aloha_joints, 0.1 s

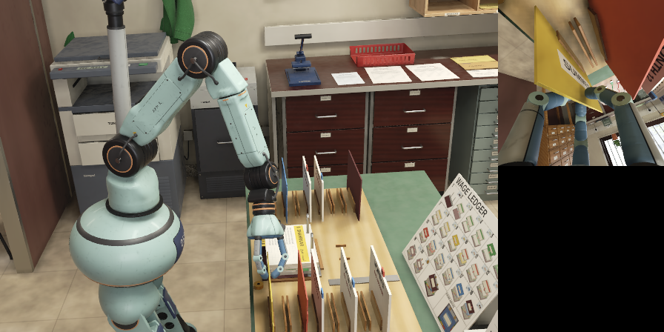R joints 22 32 127 -84 31 118, 353 -287 149, 0 -57 -82, 49 -72 50, 14, tips 0 -16 146, 13 8 145, -13 7 145. Torso joints 321. Base. Camera 309 -1528 1058, 1 90 -44, 100 -4 -5
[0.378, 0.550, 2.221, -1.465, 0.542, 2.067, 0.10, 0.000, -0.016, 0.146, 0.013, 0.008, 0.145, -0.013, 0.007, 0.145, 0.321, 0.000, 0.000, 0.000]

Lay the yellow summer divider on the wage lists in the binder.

[0.378, 0.566, 2.220, -1.492, 0.539, 2.098, 0.06, 0.000, -0.011, 0.144, 0.007, 0.004, 0.142, -0.006, 0.003, 0.142, 0.321, 0.000, 0.000, 0.000]
